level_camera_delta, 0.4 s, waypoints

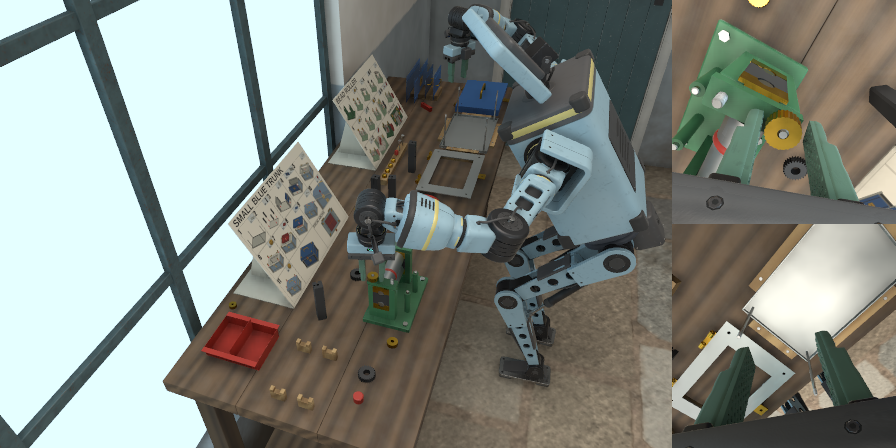R 384 828 1862, 0 100 0, 84 0 55, 50. L 24 935 961, -1 100 0, -99 -1 11, 34. Base. Camera 1083, -4 62 78, 100 7 0

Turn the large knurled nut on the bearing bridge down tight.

R500500500 L500499500500394500500 B500500500
